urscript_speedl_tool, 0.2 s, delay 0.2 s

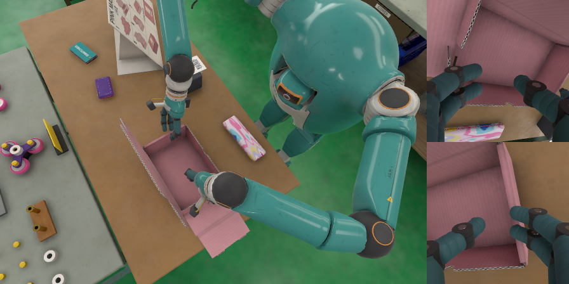R -101 763 379, -18 92 -34, -40 24 88, 25, tips 0 -22 145, 12 21 146, -12 20 147. L -3 732 195, -27 92 29, -75 -38 54, 33, tips 0 26 146, 12 -25 147, -12 -25 147. Base. Camera 1678, 5 91 41, 100 -5 0

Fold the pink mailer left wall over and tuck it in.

speedl(in_tool([-0.003, -0.053, 0.010, -0.06, -0.05, 0.68]), a=5) # right
rq_move(219) # right
set_thumb([0.000, -0.005, 0.006]) # right
set_index([0.000, 0.005, 0.003]) # right
set_middle([0.000, 0.015, 0.003]) # right
speedl(in_tool([0.018, -0.083, -0.030, -0.06, -0.06, 0.27]), a=5) # left
rq_move(187) # left
set_thumb([0.000, 0.000, 0.000]) # left
set_index([0.000, 0.000, 0.000]) # left
set_middle([0.000, 0.000, 0.000]) # left
set_base([0.000, 0.000, 0.00])
